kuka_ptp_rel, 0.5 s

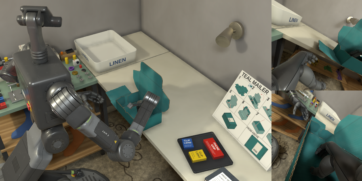R joints 32 20 -33 93 57 -78 -42, 451 -64 774, 0 1 -100, 24 97 1, 45, tips 15 17 125, 21 77 126, 4 77 126, -12 77 121, -27 79 109. L joints -32 48 -18 109 42 12 63, 303 217 733, 36 -84 -41, -92 -40 0, 80, tips 15 1 124, 22 -95 126, 4 -94 126, -12 -95 121, -27 -93 108. Torso joints 285. Base. Camera -191 -1135 1894, 39 69 -60, 86 -51 -2

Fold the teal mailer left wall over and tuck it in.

R: PTP_REL {A1 -0.54, A2 -0.10, A3 -0.21, A4 -1.48, A5 0.26, A6 1.31, A7 -1.84}
R: GRIP(45.0)
R: SET_thumb({thumb_x -1.0, thumb_y -0.8, thumb_z 0.0})
L: PTP_REL {A1 0.03, A2 -0.01, A3 0.01, A4 0.01, A5 0.01, A6 -0.06, A7 0.00}
L: GRIP(79.8)
